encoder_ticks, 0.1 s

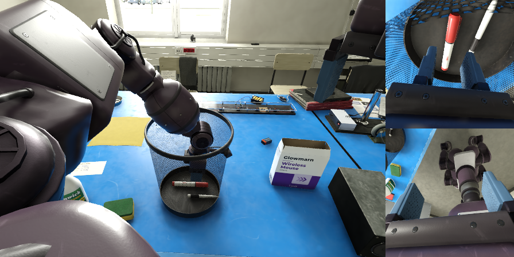R joints 107 29 -57 102 -74 105 -81, 451 84 528, 0 0 -100, 0 -100 0, 94. L joints 82 74 -119 94 90 -42 -9, 529 454 76, -3 7 -100, -72 -69 -3, 40. Torso joints 238. Camera 161 65 638, 55 61 -57, 74 -67 0
3270,2379,1402,3206,1206,3241,1128,94,2981,2887,694,3120,3073,1572,1946,40,238

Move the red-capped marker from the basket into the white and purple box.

3269,2379,1402,3205,1206,3240,1127,94,2974,2880,695,3114,3070,1577,1949,40,238
